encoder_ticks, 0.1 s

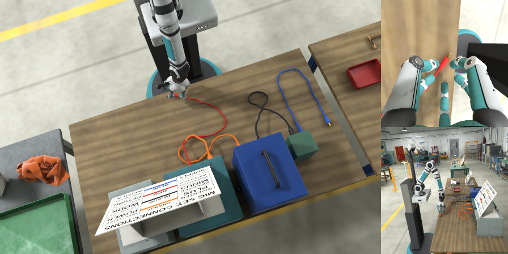R joints 6 28 143 145 -18 80, 332 -72 73, -12 -17 -98, -62 78 -6, 46, tips 0 -31 146, 30 -10 146, 18 25 147, -18 25 147, -29 -10 146. Torso joints 771. Base. Camera 1053 -79 1490, -34 1 -94, 30 95 -10
2115,2363,3676,3703,1842,2957,46,0,-31,146,30,-10,146,18,25,147,-18,25,147,-29,-10,146,771,0,0,2048

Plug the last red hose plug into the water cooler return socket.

2095,2428,3653,3554,1815,3116,46,0,-31,146,30,-10,146,18,25,147,-18,25,147,-30,-10,146,771,0,0,2048
